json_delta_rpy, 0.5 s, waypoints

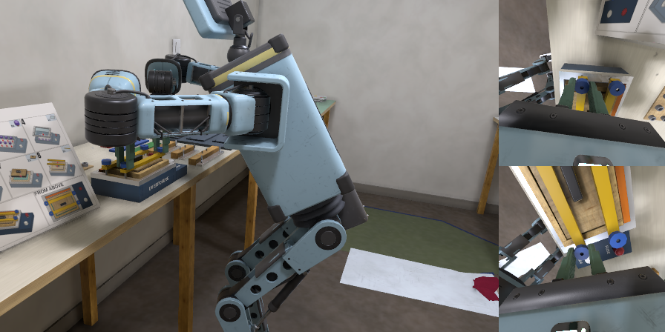R 367 -1 906, 0 0 -100, 92 -38 0, 24. L 411 186 906, 0 -1 -100, 93 -37 0, 24. Base. Camera -10 1227 1250, 7 -95 -29, -99 -9 6

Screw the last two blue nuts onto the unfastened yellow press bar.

{"right": {"position": {"x": -0.1, "y": 0.2, "z": 0.6}, "rotation": {"roll": -0.1, "pitch": -0.5, "yaw": -64.8}, "grip": 0.18}, "left": {"position": {"x": -0.1, "y": 0.9, "z": -0.2}, "rotation": {"roll": 0.7, "pitch": -0.2, "yaw": -64.6}, "grip": 0.17}, "base": {"forward": -0.3, "left": 0.1, "turn_left": 0.0}}
